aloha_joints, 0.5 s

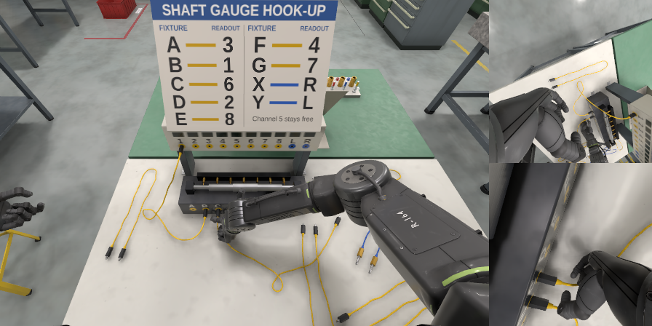R joints 62 7 -120 78 51 -35 -150, 423 94 34, 34 78 -53, -22 -48 -85, 14, tips 14 20 91, 14 58 92, 5 37 60, -8 34 52, -18 33 47. L joints 40 104 -73 96 152 -56 70, 365 442 313, 36 -92 -16, 0 -17 98, 23, tips 13 -15 90, 14 -64 91, 5 -36 63, -8 -34 56, -18 -33 50. Torso joints 940. Base. Head 0 53. Camera 130 3 752, 60 0 -80, 0 -100 0
[0.695, 1.818, -1.273, 1.681, 2.649, -0.985, 1.219, 0.29, 0.013, -0.015, 0.090, 0.014, -0.064, 0.091, 0.005, -0.036, 0.063, -0.008, -0.034, 0.056, -0.018, -0.033, 0.050, 1.074, 0.120, -2.097, 1.360, 0.897, -0.617, -2.618, 0.18, 0.014, 0.020, 0.091, 0.014, 0.058, 0.092, 0.005, 0.037, 0.060, -0.008, 0.034, 0.052, -0.018, 0.033, 0.047, 0.940, 0.000, 0.000, 0.000, -0.002, 0.919]

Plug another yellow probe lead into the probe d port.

[0.695, 1.818, -1.273, 1.680, 2.650, -0.985, 1.218, 0.29, 0.014, -0.015, 0.090, 0.014, -0.065, 0.091, 0.005, -0.036, 0.063, -0.008, -0.034, 0.055, -0.018, -0.033, 0.051, 1.283, 0.304, -2.102, 1.893, 0.846, -0.928, -2.455, 0.29, 0.014, 0.014, 0.090, 0.013, 0.066, 0.091, 0.005, 0.037, 0.063, -0.008, 0.034, 0.055, -0.018, 0.033, 0.049, 0.940, 0.000, 0.000, 0.000, -0.002, 0.918]
